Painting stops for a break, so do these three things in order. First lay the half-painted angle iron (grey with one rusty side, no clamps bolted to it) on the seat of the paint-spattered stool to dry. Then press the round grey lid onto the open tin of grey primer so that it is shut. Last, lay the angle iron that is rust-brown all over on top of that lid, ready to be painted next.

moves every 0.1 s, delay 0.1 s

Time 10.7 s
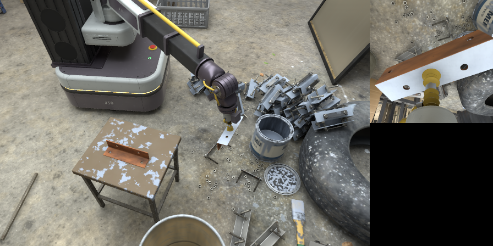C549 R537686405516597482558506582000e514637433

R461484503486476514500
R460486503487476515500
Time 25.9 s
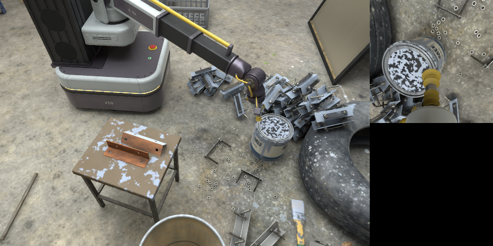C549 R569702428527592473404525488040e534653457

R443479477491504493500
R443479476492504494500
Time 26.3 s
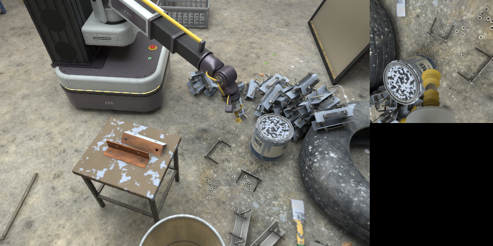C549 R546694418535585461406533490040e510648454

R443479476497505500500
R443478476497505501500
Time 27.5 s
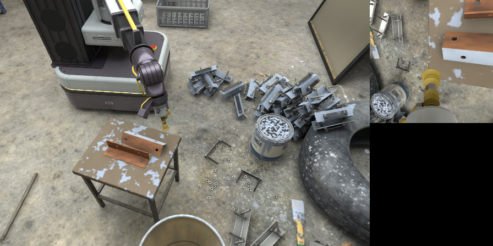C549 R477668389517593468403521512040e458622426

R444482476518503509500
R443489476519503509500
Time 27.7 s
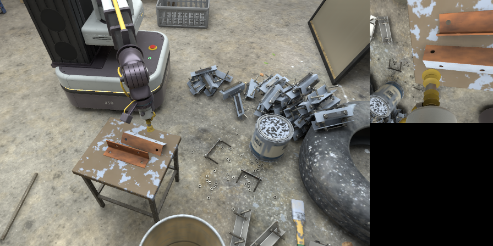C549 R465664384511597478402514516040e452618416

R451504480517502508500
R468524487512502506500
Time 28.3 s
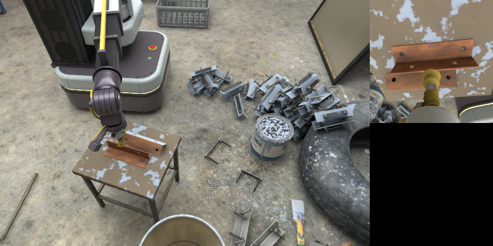C549 R447674376501600500402501521040e442626401

R500502500
hold
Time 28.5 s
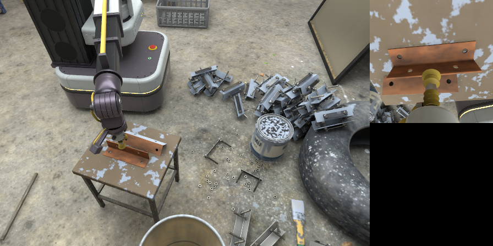C549 R447675376501600500402501521040e442627401

hold
R501507500
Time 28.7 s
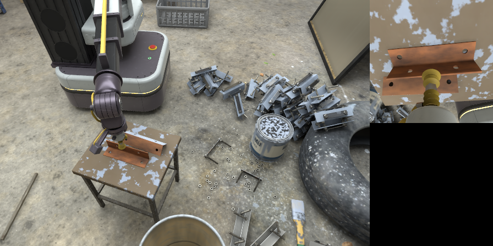C549 R447675376501600500402501521040e442627401

R501515500
R500523500
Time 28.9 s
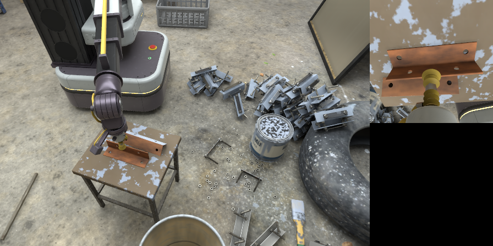C549 R447678376501600500402501521040e443629401

R500526500500500501460
R500526500
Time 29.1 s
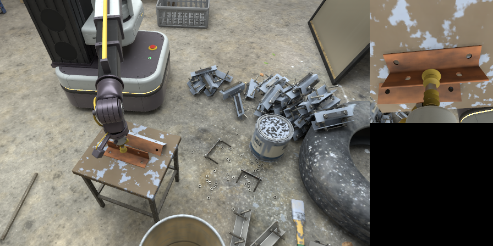C549 R447683376500600500402500521040e443634401

R500521500500500500500
R500515500
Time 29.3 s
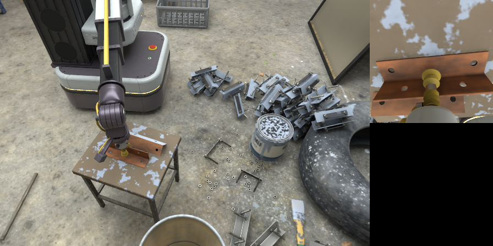C549 R447688376500600500402500521000e443637401

R500511500
R500507500
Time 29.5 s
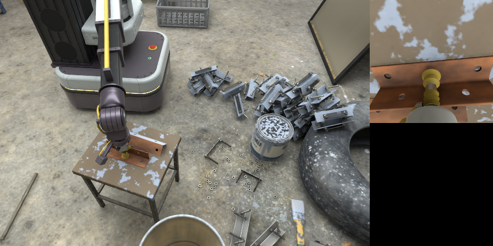C549 R447690376500600500402500521000e443640401

R500505500
hold
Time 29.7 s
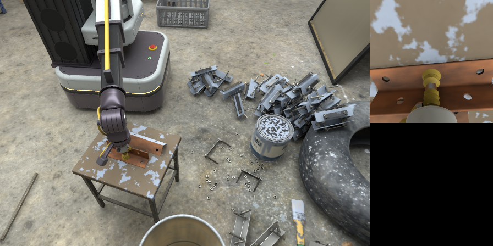C549 R447691376500600500402500521000e443640401

hold
R500501500
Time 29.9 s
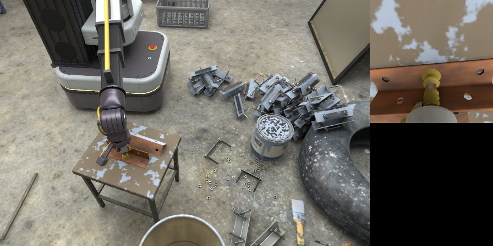C549 R447691376500600500402500521000e443640401

R500498500
R500495500
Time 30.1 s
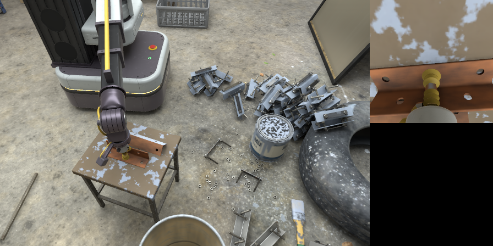C549 R447691376500600500402500521000e443640401

R500492500
R500488500
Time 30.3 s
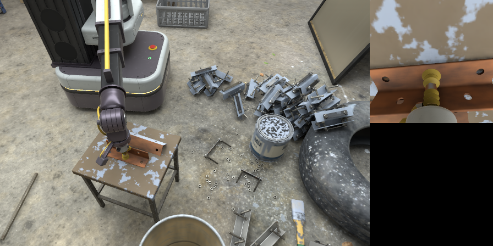C549 R447690376500600500402500521000e443639401

R500485500
R500482500
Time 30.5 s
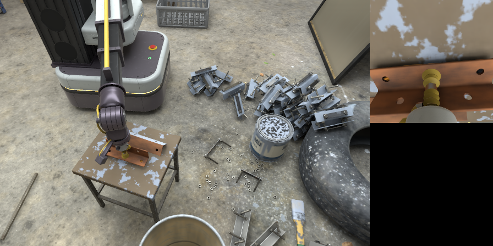C549 R447687376500600500402500521000e443637401

R500483500
R500489500
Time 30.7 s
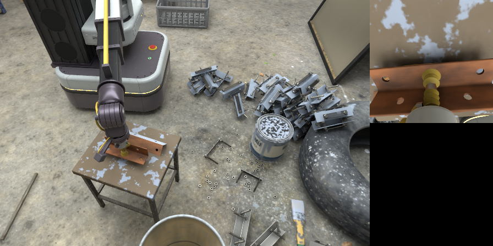C549 R447684376500600500402500521000e443634401

hold
hold
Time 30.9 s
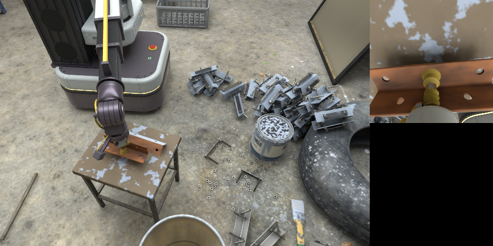C549 R447683376500600500402500521000e443633401

R501491501
R504482502499499499500
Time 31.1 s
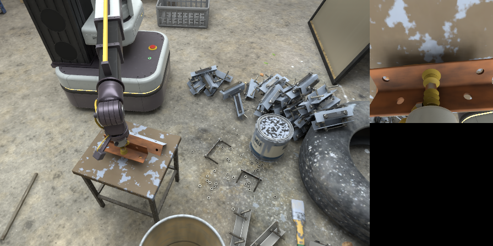C549 R447682376500600500402500521000e443632401

R514474506495498498500
R526473511491497496500
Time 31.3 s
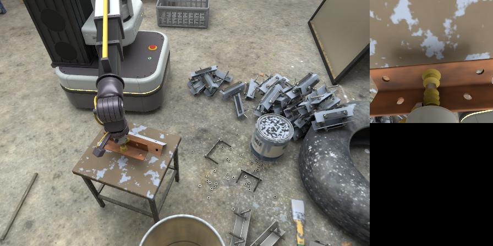C549 R450677377501600497402502520000e444628403

R541478517485495494500
R553486522482492493500
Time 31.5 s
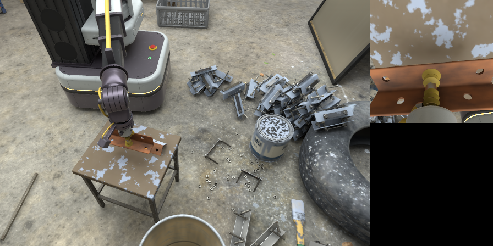C549 R457672380505599488402507516000e449624410

R560492525481491493500
R562495526482491493500
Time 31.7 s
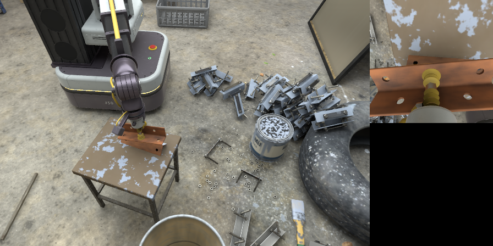C549 R469671385511596476401513508000e456624421

R561499526484491494500
R560503525486490495500
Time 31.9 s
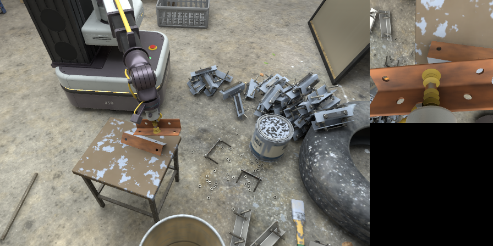C549 R481670391517592465402518501000e464626431

R561507525488490496500
R561510525490489497500
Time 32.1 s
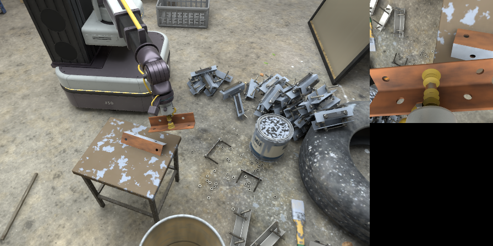C549 R494672396522588459402521492000e472628438

R560512525492489498500
R559515524494490499500
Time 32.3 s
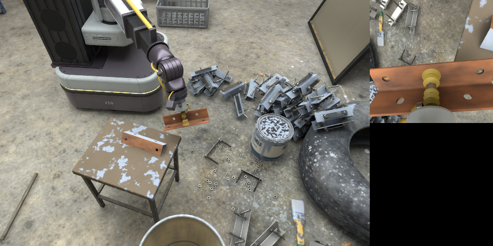C549 R506674401527585455404521483000e480632444

R559518524496490499500
R558520523498490499500
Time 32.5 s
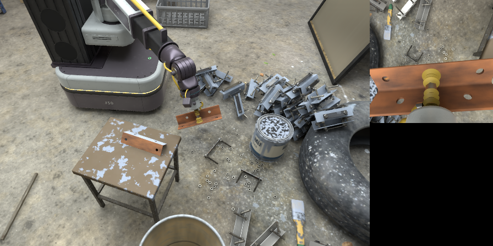C549 R518678406530584454405521476000e489635449

R557522524500490500500
R556523523501491502500
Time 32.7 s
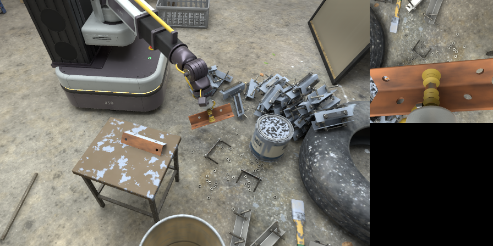C549 R529682411533583456407521470000e498639452

R556524523502491503500
R557524523503491504500
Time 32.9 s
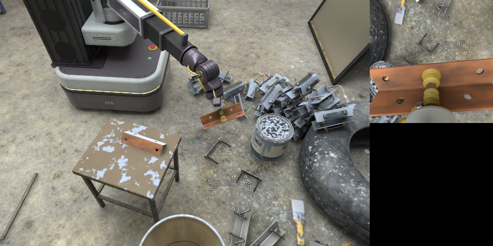C549 R541687416534585459409519464000e508643454

R556524524505491506500
R556525524506492507500
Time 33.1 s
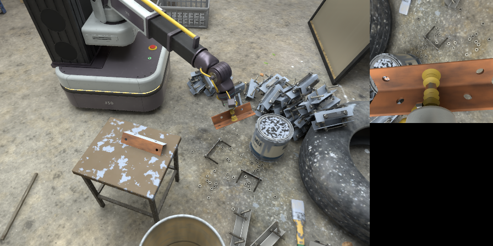C549 R552692420533587463410517459000e519647456

R556525523507492509500
R556525523509492510500
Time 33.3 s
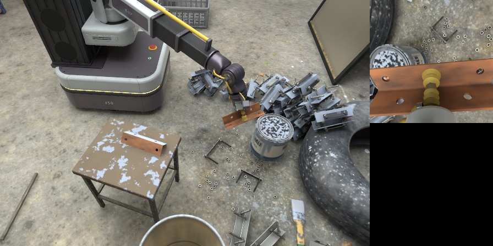C549 R563698425530590469412513455000e531650457

R556526523511493512500
R555526522512494513500
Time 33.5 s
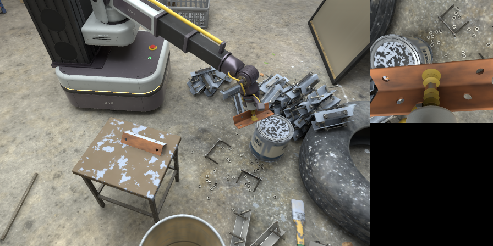C549 R575703430523594477413510451000e544653457

R555527522513494514500
R552528522513495514500
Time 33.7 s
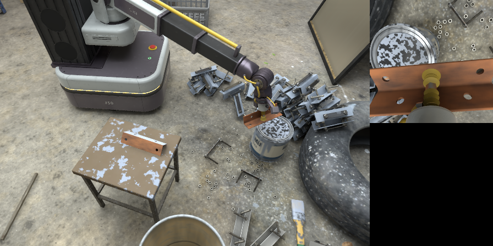C549 R586709435515598486414505448000e559657456

R544532518512496513500
R532534513509497510500
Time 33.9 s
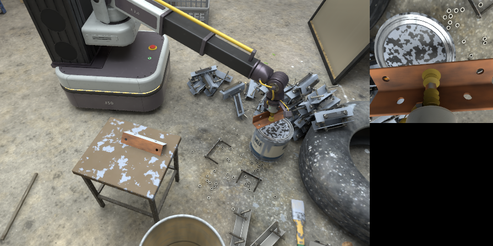C549 R595715439505600494416501446000e572662455

R518531507506499506500
R509525504
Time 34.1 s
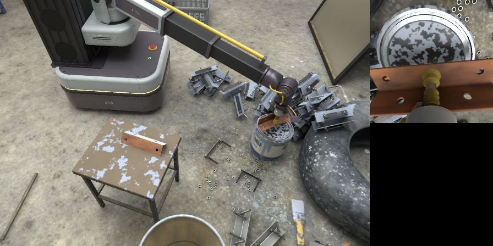C549 R600722441500600499416500445000e579669454

R503518502501500501500
R501513501
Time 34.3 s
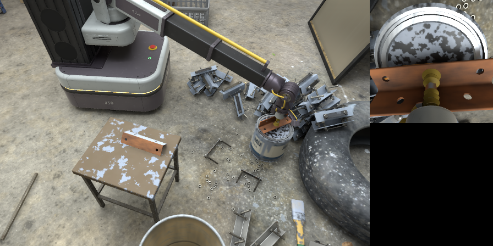C549 R600727441500600500416499445000e580673454

R501508500
R501505500
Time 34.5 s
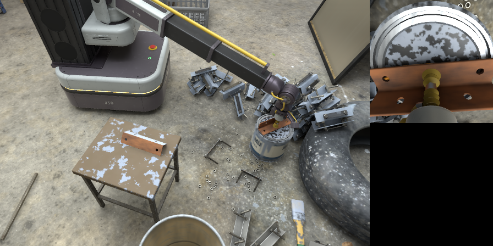C549 R601729441499600500416499445000e580674454

R500502500
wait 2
R500502500500500500530
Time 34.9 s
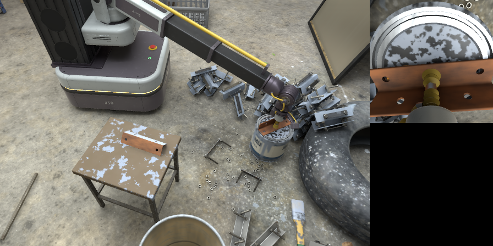C549 R601729441500600500416500445000e580675454

hold
hold
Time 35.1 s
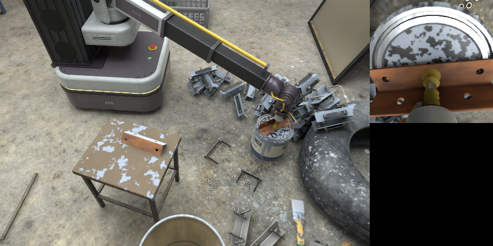C549 R601729441500600500416500445000e580675454

R500501500
hold
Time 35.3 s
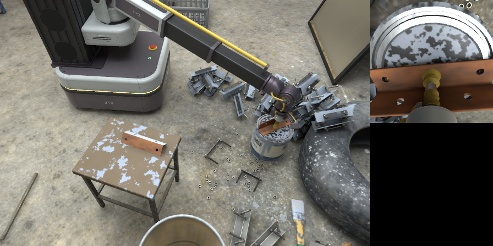C549 R601729441500600500416500445040e580675454

hold
R500496500
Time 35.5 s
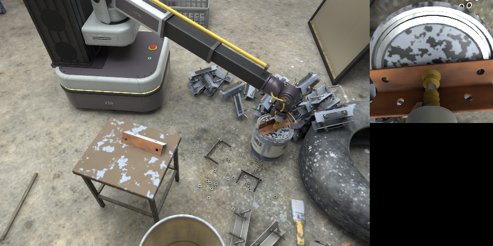C549 R601729441500600500416500445040e580675454

R500488500
R499476500
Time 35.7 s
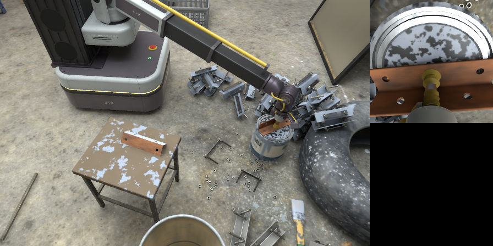C549 R601727441500600500416500445040e580673454

R499463501499500499500
R495455504497500495500
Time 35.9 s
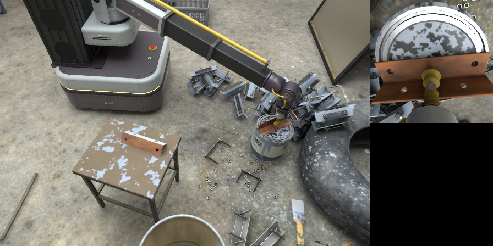C549 R601720441500600499416500445040e580667455

R489453507493500489500
R484459510490500485500
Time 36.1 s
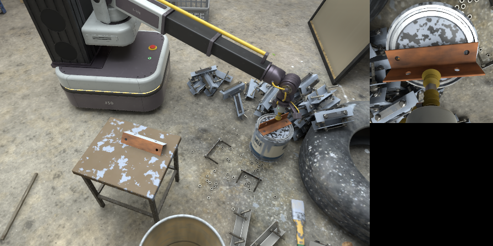C549 R599711442507600495416503445040e575659458

R482467511489500483500
R482474512489500482500
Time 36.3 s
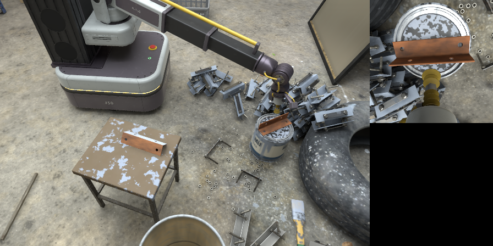C549 R595704445518598488417509445040e565653464

R483477511489500482500
R484479511489500483500
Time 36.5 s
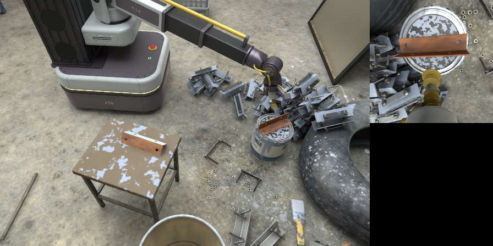C549 R592699447530593481419515444040e556650470

R485481510490500485500
R488485508492500488500
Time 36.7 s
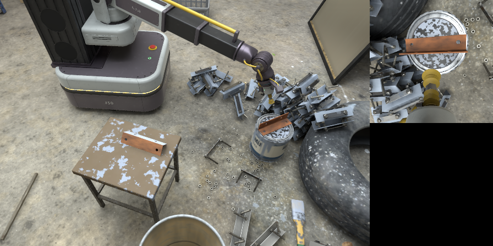C549 R588695449540588474421520443040e548649475

R492489505494500491500
R495493503496500494500
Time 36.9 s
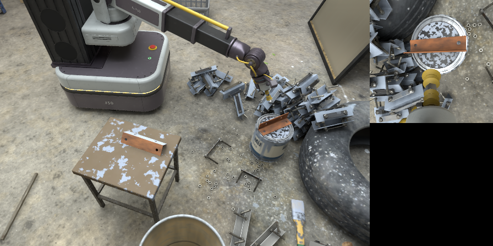C549 R587693450546584470422522442040e544649478

hold
hold
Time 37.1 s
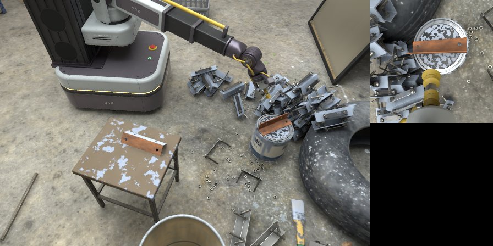C549 R586692450548582469422523441040e542649479

hold
hold
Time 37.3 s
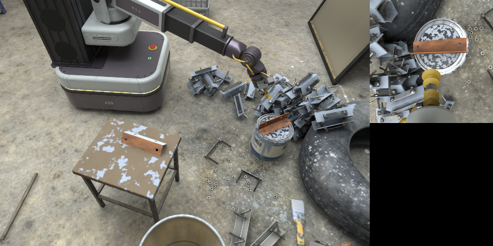C549 R586692450548582469422523441040e542649479

hold
hold
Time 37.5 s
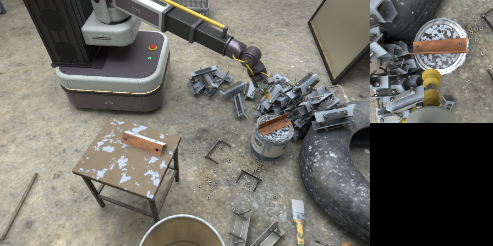C549 R586692450548582469422523441040e542649479

hold
hold
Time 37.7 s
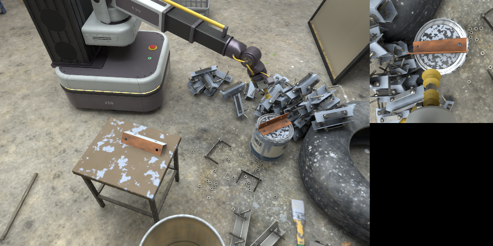C549 R586692450548582469422523441040e542649479

hold
hold
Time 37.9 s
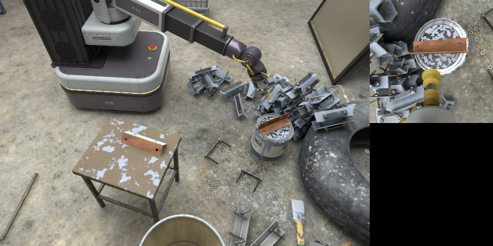C549 R586692450548582469422523441040e542649479

done
